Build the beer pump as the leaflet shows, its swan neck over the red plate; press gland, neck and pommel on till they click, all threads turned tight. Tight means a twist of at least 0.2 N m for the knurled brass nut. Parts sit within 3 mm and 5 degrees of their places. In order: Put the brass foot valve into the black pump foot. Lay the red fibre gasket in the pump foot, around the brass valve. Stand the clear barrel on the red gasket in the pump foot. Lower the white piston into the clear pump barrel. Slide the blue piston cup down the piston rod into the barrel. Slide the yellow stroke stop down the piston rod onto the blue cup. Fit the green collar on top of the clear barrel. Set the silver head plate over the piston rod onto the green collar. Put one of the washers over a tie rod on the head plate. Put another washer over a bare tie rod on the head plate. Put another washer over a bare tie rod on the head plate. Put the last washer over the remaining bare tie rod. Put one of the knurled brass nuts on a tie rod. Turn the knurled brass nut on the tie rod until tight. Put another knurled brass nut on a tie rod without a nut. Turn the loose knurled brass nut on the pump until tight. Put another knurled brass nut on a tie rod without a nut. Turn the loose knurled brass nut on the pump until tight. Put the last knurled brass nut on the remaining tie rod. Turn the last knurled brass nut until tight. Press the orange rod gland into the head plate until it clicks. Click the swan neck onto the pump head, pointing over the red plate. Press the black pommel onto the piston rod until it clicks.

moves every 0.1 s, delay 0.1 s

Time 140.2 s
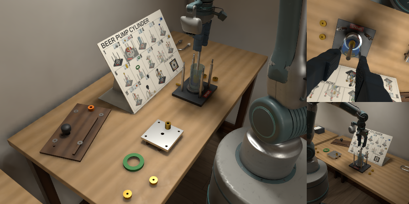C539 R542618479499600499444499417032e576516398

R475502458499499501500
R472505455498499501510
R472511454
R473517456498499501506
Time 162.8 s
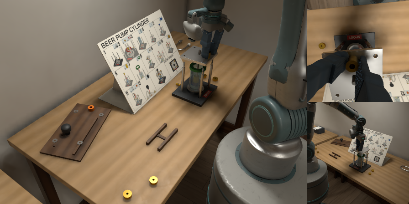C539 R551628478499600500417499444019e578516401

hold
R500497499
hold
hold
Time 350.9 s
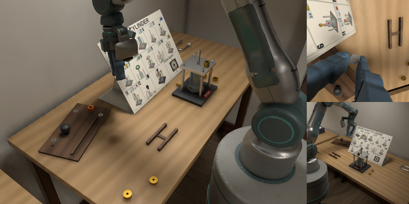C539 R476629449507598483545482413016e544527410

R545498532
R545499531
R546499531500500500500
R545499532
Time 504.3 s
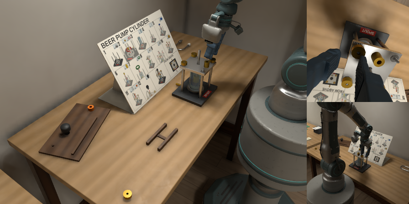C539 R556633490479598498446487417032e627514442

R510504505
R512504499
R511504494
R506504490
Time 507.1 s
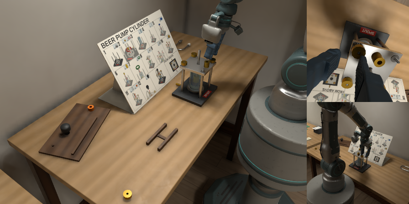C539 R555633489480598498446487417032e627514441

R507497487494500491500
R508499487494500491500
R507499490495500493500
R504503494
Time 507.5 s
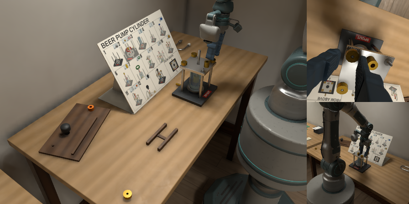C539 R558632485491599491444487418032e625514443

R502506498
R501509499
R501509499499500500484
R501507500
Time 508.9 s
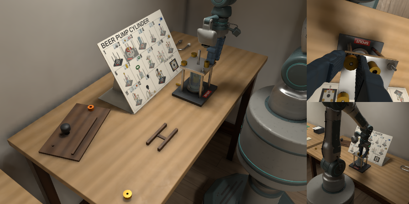C539 R558637485492599490436487424024e622514446

R499500502500520500500
R499500502500519500500
R500500502500515501500
R501499499500498500500
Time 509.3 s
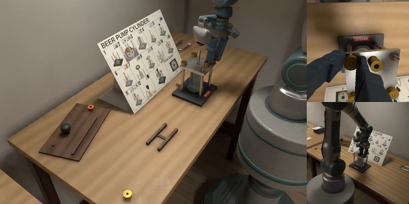C539 R557637486490599493417487446024e623514445

hold
hold
hold
hold
R500499500500507501500
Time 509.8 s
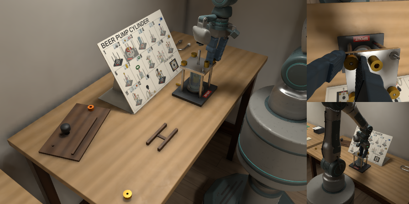C539 R557637485490599492419488443024e622514445

R500500500501513501500
R500500500501511501500
R500500499500506501500
hold
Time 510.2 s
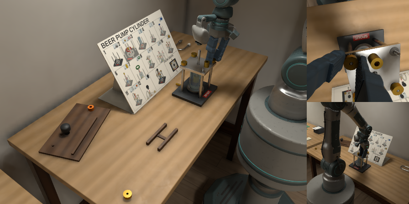C539 R557637486489599495413488452024e623514444

hold
R501499499500500500500
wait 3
R501499499500500500510
R501499499500500500507
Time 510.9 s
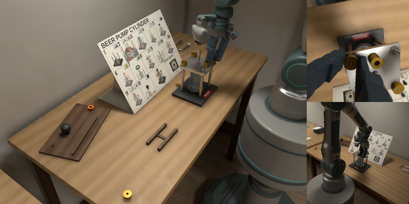C539 R557637486489599495413487453024e624514444

hold
hold
R501499500
hold
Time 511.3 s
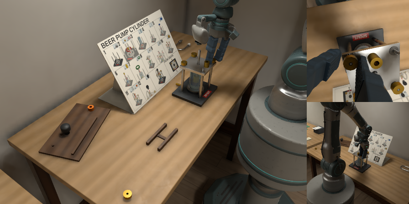C539 R557637486489599494413487453031e623514444

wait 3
R500487498
R498476495500501500500
R493473485
R485478475
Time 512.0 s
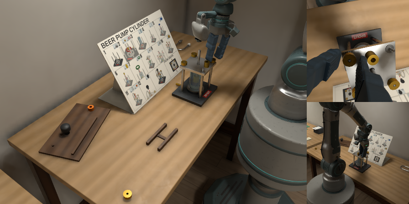C539 R556631484489599495412487454031e628514441

R477487463499501500500
R473496455
R471503451499501501500
R471507451500501501500
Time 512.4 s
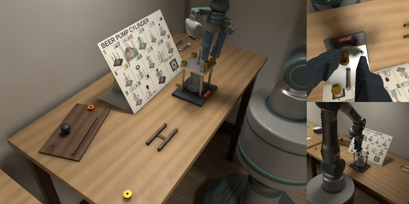C539 R547626469489599495412488455031e628514441

R472511451499501501500
R471514452499501501500
R471516452499501501500
R472517452499501501500
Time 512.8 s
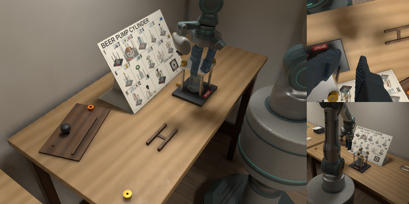C539 R534632449489599496411488456031e618514442

R472517453499501501500
R472516453499501501500
R472517453499501501500
R473517453498501501500
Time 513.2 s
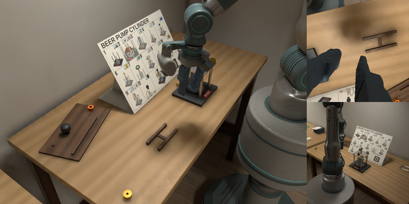C539 R522639429488599496410488458031e602517438

R473517453498501501500
R472517453499501501500
R472517453499502500500
R472517453
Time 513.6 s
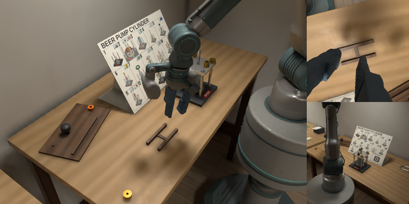C539 R511646409488599496410488459031e587523430

R472517454499501501500
R472517454
R472517454499501501500
R472517453
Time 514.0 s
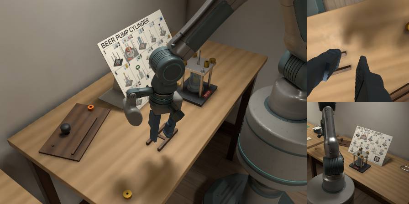C539 R499653390488599496409488461031e574532419

R472517453499501501500
R472517454499502501500
R472517455
R474517457
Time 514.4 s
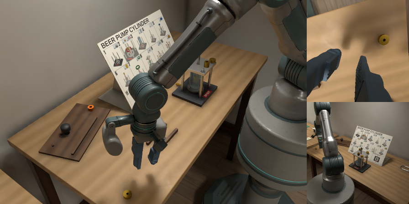C539 R487661370488599496408488463031e563544407

R479514464
R485510474499501501500
R492504487
R497501496
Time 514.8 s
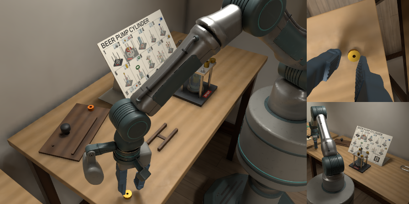C539 R479666356488599496408487464031e557554401

hold
hold
R502505501
R502512501
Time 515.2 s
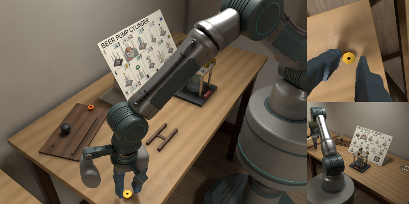C539 R478666356488599495408487464031e557554401

R502515501
R501513501
R501506500
R501501500
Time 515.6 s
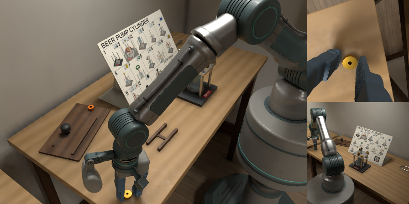C539 R478673356488599495408487464031e555557400

hold
R501498500500500500489
hold
hold
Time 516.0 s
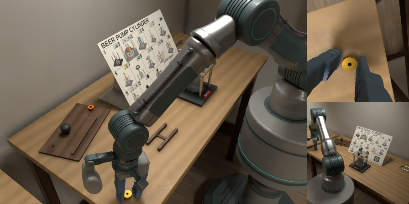C539 R478673356488599495408487464023e555557400

hold
R502499500500500500495
hold
hold
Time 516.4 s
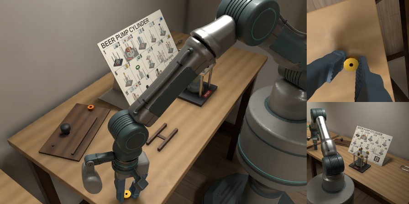C539 R478673356488599495408487464023e555557400

hold
R504489504501497500500
R508479510502491500500
R515474522503480500500
R522478533504470500500
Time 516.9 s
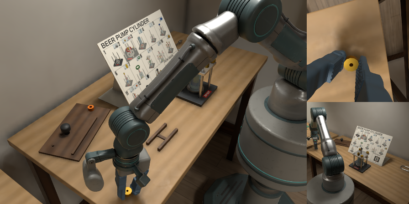C539 R480668359488599496411487455023e559551403

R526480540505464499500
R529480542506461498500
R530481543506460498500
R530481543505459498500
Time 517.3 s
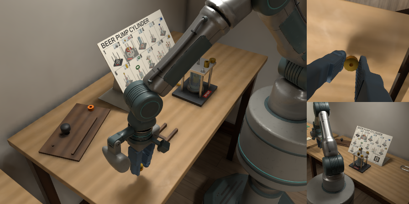C539 R491660376491600497446492416023e567538413

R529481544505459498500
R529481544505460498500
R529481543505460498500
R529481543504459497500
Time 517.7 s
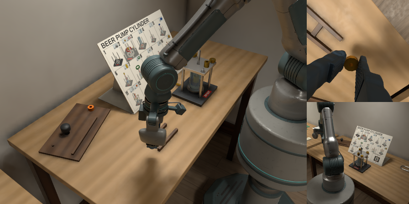C539 R503653394493600499502499400023e578528423

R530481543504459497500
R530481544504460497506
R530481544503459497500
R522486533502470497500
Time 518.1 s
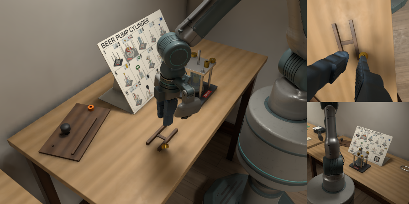C539 R514645412497600500558502418018e590521432

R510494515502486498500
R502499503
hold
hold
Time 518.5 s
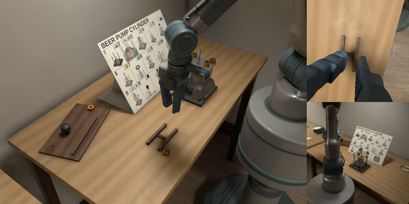C539 R518643418499600502573502432020e592520433

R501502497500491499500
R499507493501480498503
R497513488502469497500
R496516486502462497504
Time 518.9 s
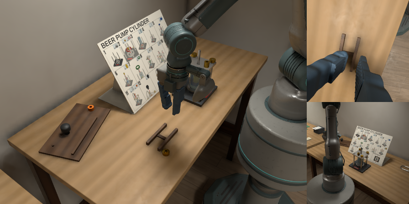C539 R518645416500600503585501447023e588522431

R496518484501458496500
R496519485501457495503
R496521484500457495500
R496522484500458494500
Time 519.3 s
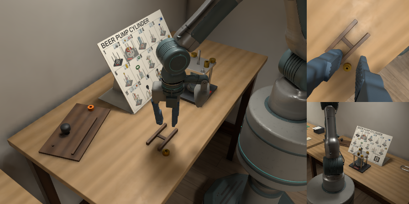C539 R515654410505600506600495505029e579527426

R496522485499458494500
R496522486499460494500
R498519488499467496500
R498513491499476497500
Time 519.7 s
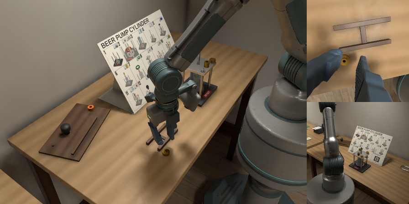C539 R513663403509599510579487559029e571534420

R500506495499487498500
hold
hold
hold
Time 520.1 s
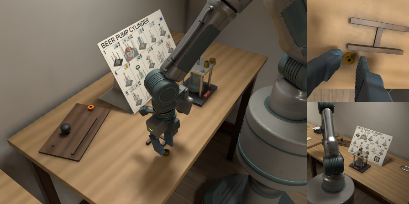C539 R513666401510599510568486572029e569535419

hold
R501499500
R501501501
R501503501500501501500
R501505500
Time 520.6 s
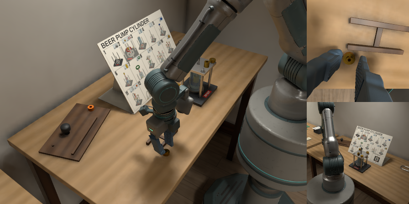C539 R513667401510599510568486572029e569535419

R501505500500501500500
R501504500
R501504500
R501504500
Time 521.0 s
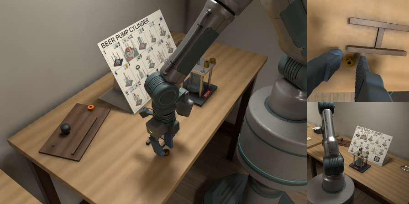C539 R512669402510599510569486571029e567537418

R501504500
R501503500
R501503500
R501503500
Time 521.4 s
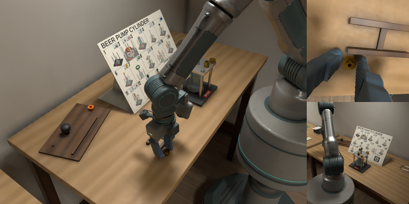C539 R512671401510599510569486571029e566538418

R501503500
hold
R502500500
hold
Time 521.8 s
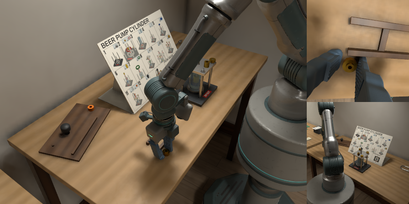C539 R512673401510599510569486571029e565538418

hold
R501499501500500500490
hold
R501499500
hold
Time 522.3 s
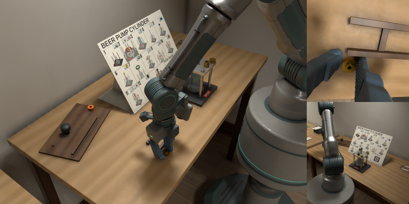C539 R512673402510599510569486571023e565538418

R501499500500500501494
hold
hold
hold
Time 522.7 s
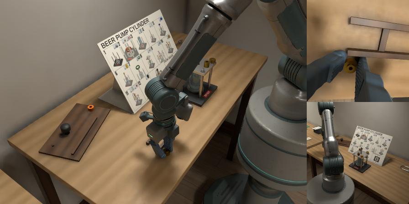C539 R512673402509599510569486571022e565538418

R502495500
R503492499
R502488498504501501500
R500487498508501503500
R499489497510500507500
